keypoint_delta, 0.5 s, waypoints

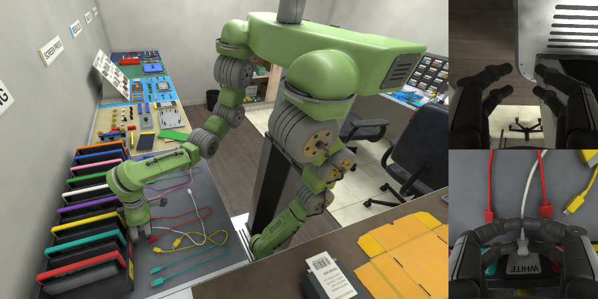R -245 652 358, -2 100 -3, 34 -2 -94, 0, tips 18 -6 132, 18 6 132, -18 13 130, -18 -15 131. L 239 1033 398, 25 96 9, -35 0 94, 30, tips 18 23 147, 18 -23 147, -18 -23 147, -18 23 147. Base. Camera 1495, 3 63 78, 100 -4 0

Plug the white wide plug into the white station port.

R488499496500500500500500500t500519483i500473475m500473480r500528480 L500500500499500505502500496t500500499i500500500m500500500r500500501 B500500500
